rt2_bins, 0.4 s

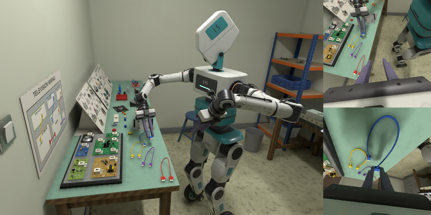R 511 -46 913, 6 66 -75, -100 9 0, 21. L 412 286 1082, 0 -57 -82, -100 0 0, 42. Base. Camera 1017 1001 1565, -45 -81 -37, -88 48 2

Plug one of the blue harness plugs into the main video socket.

0 124 139 163 88 130 187 254 137 107 116 128 128 128 172 128 128 128
